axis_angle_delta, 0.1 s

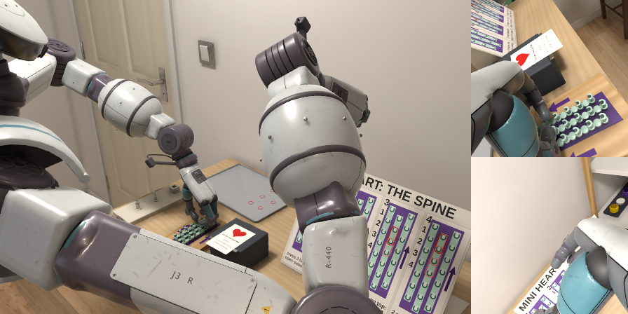R 699 -198 455, 41 67 -62, 67 -68 -30, 46, tips 20 13 152, 21 103 153, 9 54 93. L 557 176 49, -4 8 -100, -26 96 9, 2, tips 24 -42 133, 26 -75 137, 8 -54 93. Camera 20 -893 832, 48 76 -44, 83 -55 -5

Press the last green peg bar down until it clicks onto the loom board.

right position: 0.0 0.0 0.0; gripper: 4.6; thumb: 0.0 0.0 0.0; middle: 0.0 0.0 0.0
left position: 3.9 1.2 0.7; rotation: -0.09 0.02 1.00 5.5; gripper: 0.0; thumb: 0.0 -0.1 0.0; index: 0.1 0.2 -0.1; middle: 0.0 0.0 0.1
